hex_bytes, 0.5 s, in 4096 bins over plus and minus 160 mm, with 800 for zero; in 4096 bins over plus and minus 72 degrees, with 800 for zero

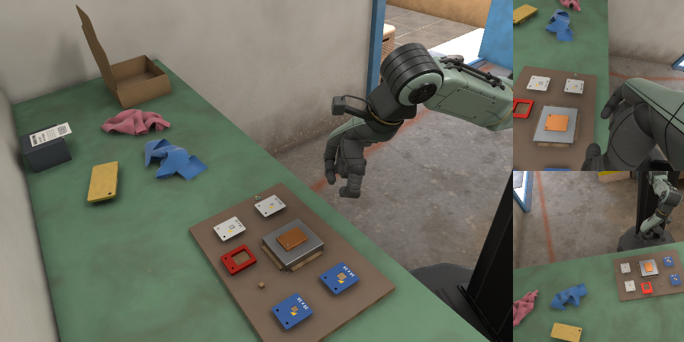R 99 511 560, -23 90 -36, -20 32 93, 30, tips 22 22 130, 22 90 132, 8 53 90, -13 48 80. Camera 657, -7 62 78, 99 11 0

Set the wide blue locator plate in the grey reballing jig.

81D6C893982C7C77CCBC2800800800800800800800800800800800800
